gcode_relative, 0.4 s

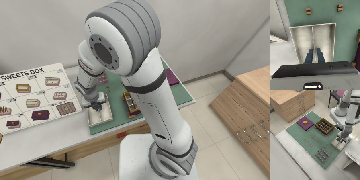R 321 352 39, 0 0 -100, 30 -95 0, 15. Camera -3 148 651, 59 -2 -80, -3 -100 0

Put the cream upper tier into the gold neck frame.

G91 G1 X0.2 Y0.0 Z-6.3 A0.0 B0.0 C0.0 S15.7
